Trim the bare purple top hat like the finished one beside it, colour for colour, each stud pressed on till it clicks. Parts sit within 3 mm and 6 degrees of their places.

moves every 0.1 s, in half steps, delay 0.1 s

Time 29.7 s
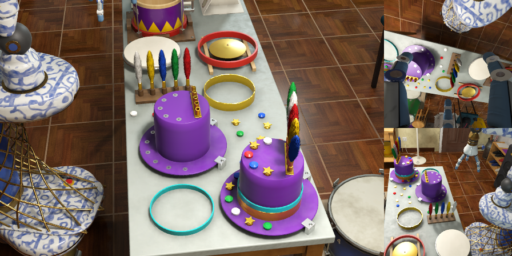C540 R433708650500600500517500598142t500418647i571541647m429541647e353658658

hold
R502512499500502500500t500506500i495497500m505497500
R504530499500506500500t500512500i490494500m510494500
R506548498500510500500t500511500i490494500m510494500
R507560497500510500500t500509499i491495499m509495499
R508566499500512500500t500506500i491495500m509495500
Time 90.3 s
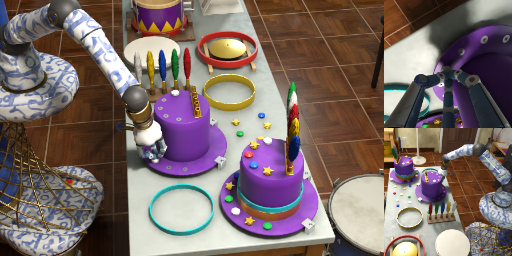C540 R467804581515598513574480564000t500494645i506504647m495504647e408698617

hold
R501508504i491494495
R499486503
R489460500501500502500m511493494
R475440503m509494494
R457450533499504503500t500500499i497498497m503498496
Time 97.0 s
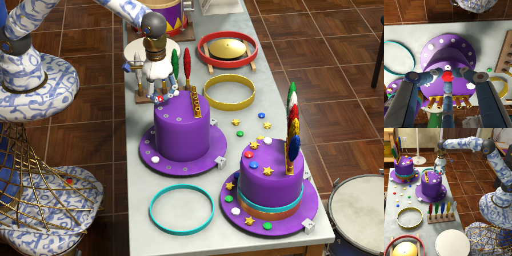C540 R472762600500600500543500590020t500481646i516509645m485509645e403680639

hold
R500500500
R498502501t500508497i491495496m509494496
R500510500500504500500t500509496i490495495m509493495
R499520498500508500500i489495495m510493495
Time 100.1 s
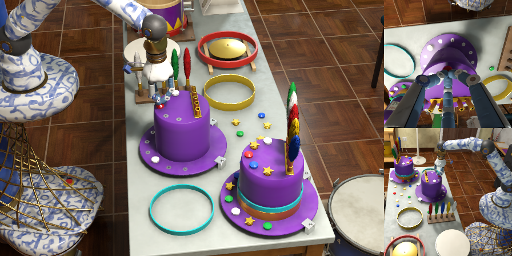C540 R472764600500600500548500588000t500493648i508504648m493504648e404681639

R498520501t500506497i494497497m507495496
R498528501t500508496i492495495m510494494
R500536500t500509496i491494495m511493494
R500536500
hold
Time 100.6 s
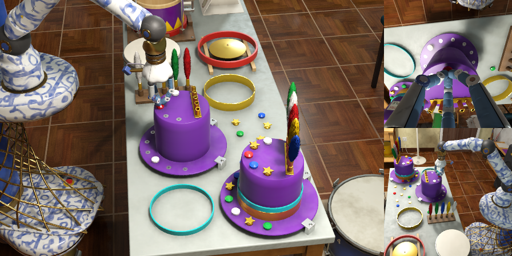C540 R472765600501600499548500588000t500493647i507505647m493505648e404681639

hold
R500516500
R500496500
R500472504
R497452516500498500500i492495495
R496468551502494499500t500502498i497498497m504497497
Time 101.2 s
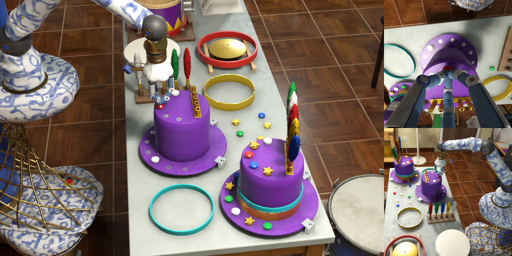C540 R472764600500600500548500588000t500494647i507504647m494504648e403681639

R500500585502490499500t500491499i506504498m494503498
R506524600502486499500t500484499i513507499m487507499
R512536600503484501500t500485500m486508500
R525542595503484501500i510505501
R535548592502484499500e528516534
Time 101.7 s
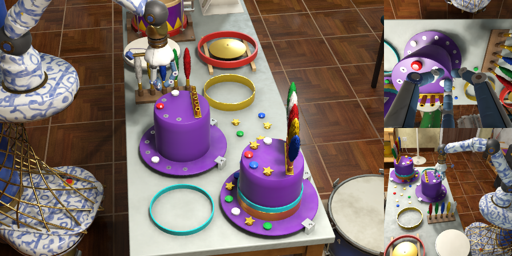C540 R473763621500600501539499592021t500480646i516509646m485509646e400676647

R539554586502484499500m498501500
R539560580502484499500
R541566574504484499500
R541570570503482497500
R541574568503482497500
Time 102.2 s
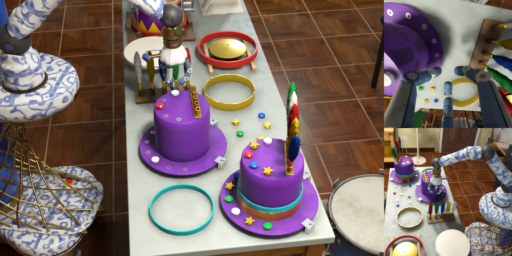C540 R483778643500600503525497597031t500477647i520511646m480512647e410683655

R539576564503484497500
R536578557501484497500
R531578548501486497500
R521564533501492497500
R510544515501496497500
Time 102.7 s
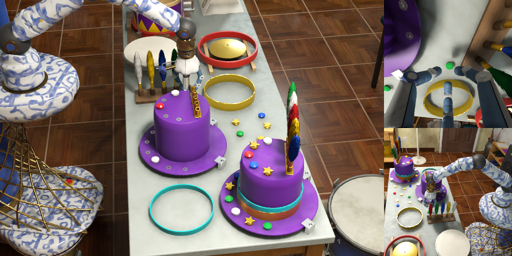C540 R493798659501600504510495599031t500477647i520511646m480512647e421698659

R502522506
hold
R500500500
hold
R499502498
R500514500
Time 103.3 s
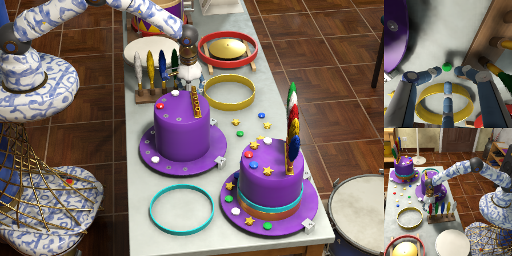C540 R495805662502600505508495600031t500477647i520511646m480512647e423701660

R500526500
R500532500
R500532500
R500528500
R500524500
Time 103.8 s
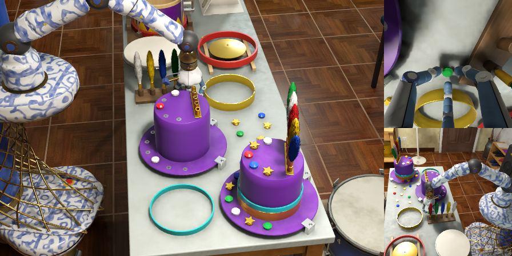C540 R495811662501600505508495600031t500477647i520511646m480512647e425705660

R500512500
hold
hold
Rt500504501i496498501m505497500
Ri496498501
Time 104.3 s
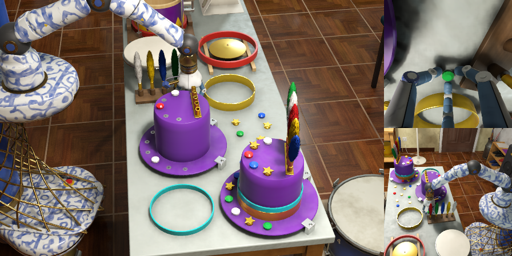C540 R495813661502600505508495600030t500478646i520511646m480512647e426706660

Rt500504500i495498500
Rt500501499i498499499m502499499
Rt500504498i494497497m505497497
Rt500507497i490495495m509495495
Rt500509497i488494495m511494495
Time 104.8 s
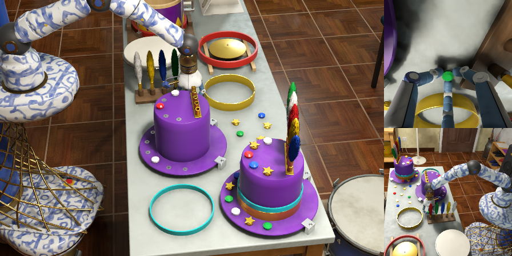C540 R495813661502600504508495600021t500481646i516509646m484509646e426706660

Ri489494495
hold
hold
R498484501m510494495
R492464497503502501500
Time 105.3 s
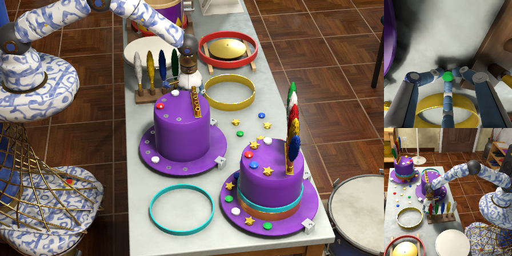C540 R495813661502600505508495600020t500482646i516509646m485509646e426706660

R471456479502512499500
R445462461501524497500e461434493
R429476441501530497500
R423488431501534497500
R420494423502534499500
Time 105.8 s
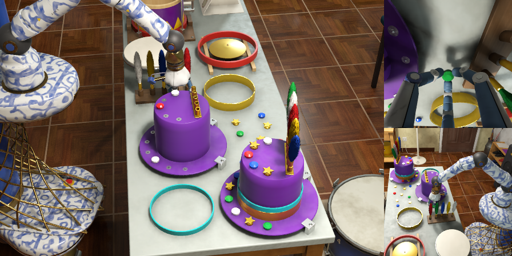C540 R483805652505600506526493596020t500482646i516509646m485509646e418693657

R421492421502534499500
R423490420501534497500
R425488419501534497500
R428486418504534499500
R432484415504534499500
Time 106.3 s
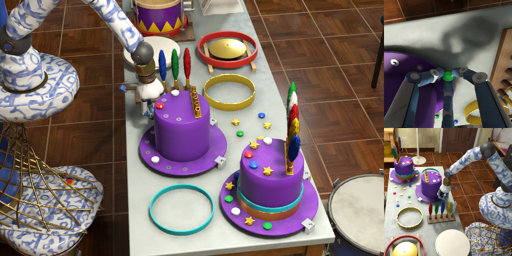C540 R462802631510599505554490583020t500482646i516509646m485509646e406681648

R440484409504534499500
R450482406504534499500
R472482402504536499500
R494482400505536496500e498510467
R522490404505532496500e517524466
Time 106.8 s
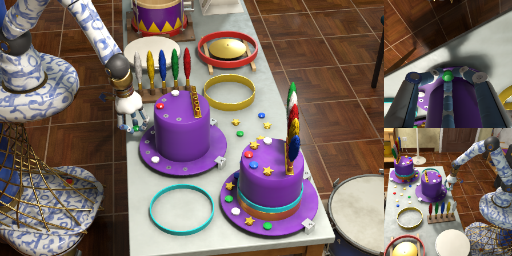C540 R450798609513599506576486564020t500482646i516509646m485509646e397676637

R539498415504526499500e527536464
R539514445502518499500
R529524474
R515516494499504498500
hold
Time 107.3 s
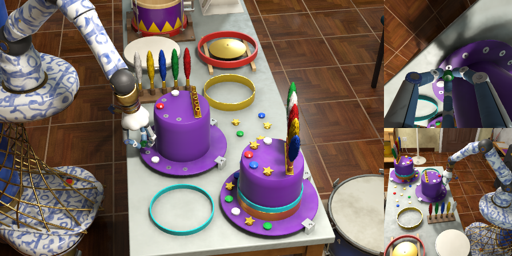C540 R458800591516599506587483547020t500482646i516509646m485509646e402684629

R501500502
hold
hold
hold
R504510500500502500500
R508520503500504500500
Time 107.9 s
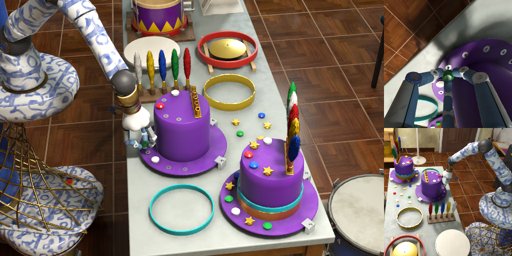C540 R458800591517598506587483546020t500482646i516509646m485509646e403685629

R508524503500504500500
R505522502500504500500
R503520501
R501516502
R500508500
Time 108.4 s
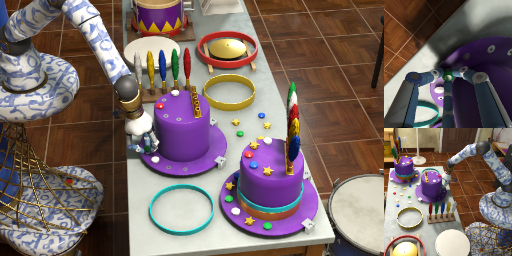C540 R460806592516598505589483543020t500482646i516509646m485509646e406688628

hold
hold
Rt500504499i495497498m505497498
Rt500499500i499500500m501500500
Ri501500500m499500500
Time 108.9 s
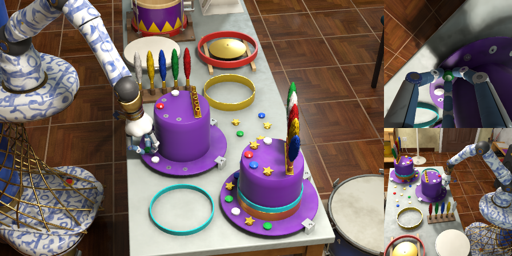C540 R460807592516598505589483543020t500482646i516509647m485509646e406688628

Rt500498500i501501500m499500500
Rt500497500i502501499m498501499
Rt500496500i502501499m498501499
Rt500491501i506503500m494503500
Rt500489501i505503500
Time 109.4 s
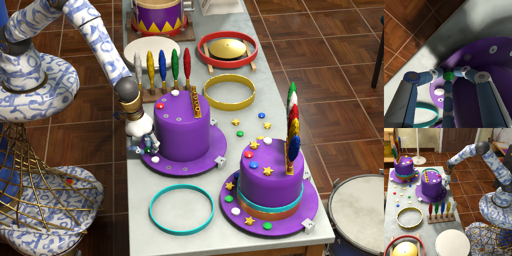C540 R460807592517598505589483543024t500481645i518511646m483510646e406689627

Rt500489502
Rt500495501
Rt500501500
Rt500503500m499500500
hold
hold
